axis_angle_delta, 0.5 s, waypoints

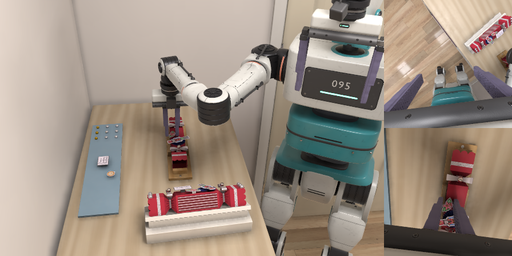R 165 -526 76, 0 0 -100, -50 86 0, 25. L 372 -13 459, 0 0 -100, 0 -100 0, 128. Base. Camera 1179 25 856, -76 -35 -55, -42 91 0

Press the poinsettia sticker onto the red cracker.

right position: 0.0 0.0 -0.1; rotation: 0.66 0.71 0.25 0.1; gripper: 4.0
left position: 0.0 0.0 0.0
